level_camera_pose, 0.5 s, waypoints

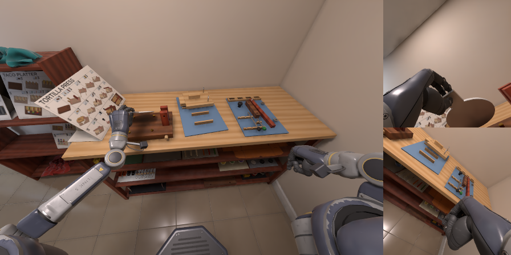R 365 441 223, 0 100 -1, -9 1 100, 0, tips 21 44 80, 17 48 124, 6 44 75, -10 40 66, -22 38 59. L -288 385 479, -7 33 94, 6 94 -33, 1, tips 13 -35 123, 23 -51 124, 3 -51 124, -10 -43 56, -22 -42 51. Base. Camera 573, 0 72 70, 100 0 0
R591610306500600499491501600000t500500500i500500500m500500500r500500500l500500500 L428596370493533594506594467001t500500500i500500500m500500500r500500500l500500500 B500500500

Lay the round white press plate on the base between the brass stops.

Rt500499500m500500499r500499500 L429607365494533594506594467000t504481493i497511495m502512492r500501500l501500501
